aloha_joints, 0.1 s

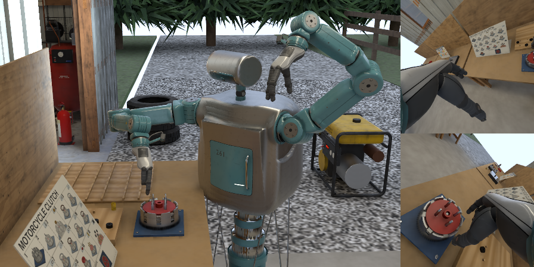R joints 89 49 -75 119 75 -66 21, 476 -118 136, 1 -1 -100, 66 75 -1, 48, tips 15 3 124, 15 88 125, 6 44 74. L joints 22 130 42 101 -53 93 -145, 325 306 496, 0 0 -100, -100 0 0, 96, tips 15 12 123, 21 -106 124, 4 -106 125. Torso joints 275. Base. Camera 1563 1000 776, -75 -60 -28, -63 78 0
[0.383, 2.263, 0.732, 1.768, -0.917, 1.625, -2.534, 1.00, 0.015, 0.012, 0.123, 0.021, -0.106, 0.124, 0.004, -0.106, 0.125, 1.554, 0.852, -1.304, 2.072, 1.303, -1.149, 0.374, 0.50, 0.015, 0.003, 0.124, 0.015, 0.088, 0.125, 0.006, 0.044, 0.074, 0.275, 0.000, 0.000, 0.000]

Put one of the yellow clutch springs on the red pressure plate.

[0.382, 2.264, 0.732, 1.768, -0.917, 1.625, -2.534, 1.00, 0.015, 0.012, 0.123, 0.021, -0.106, 0.124, 0.004, -0.106, 0.125, 1.531, 0.922, -1.277, 1.989, 1.462, -1.107, 0.075, 0.32, 0.015, 0.017, 0.124, 0.015, 0.076, 0.125, 0.006, 0.043, 0.074, 0.275, 0.000, 0.000, 0.000]
